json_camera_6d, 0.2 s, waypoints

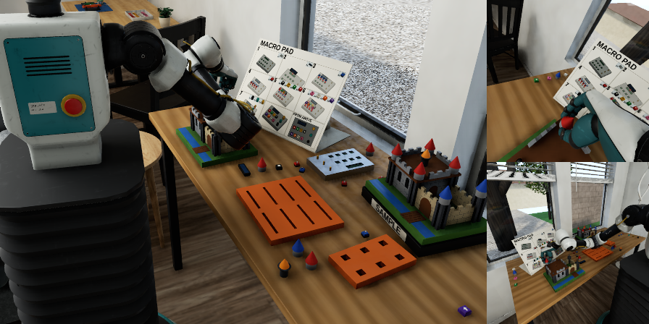R -85 -233 1588, -13 79 60, 59 -42 69, 17, tips 15 31 125, 24 61 126, 6 64 125, -10 43 56, -22 41 51. Base. Camera 728, 0 -87 -50
{"arm": {"position": [-0.085, -0.233, 1.588], "rotation": [-0.796, -0.439, 0.416, 0.592, -0.421, 0.687], "gripper": 0.017, "thumb": [0.015, 0.031, 0.125], "index": [0.024, 0.061, 0.126], "middle": [0.006, 0.064, 0.125], "ring": [-0.010, 0.043, 0.056], "little": [-0.022, 0.041, 0.051]}, "base": [0.000, 0.000, 0.000]}

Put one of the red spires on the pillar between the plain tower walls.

{"arm": {"position": [-0.082, -0.234, 1.591], "rotation": [-0.797, -0.429, 0.426, 0.593, -0.424, 0.684], "gripper": 0.002, "thumb": [0.017, 0.038, 0.123], "index": [0.024, 0.057, 0.125], "middle": [0.006, 0.060, 0.123], "ring": [-0.011, 0.042, 0.057], "little": [-0.021, 0.041, 0.052]}, "base": [0.000, 0.000, 0.000]}
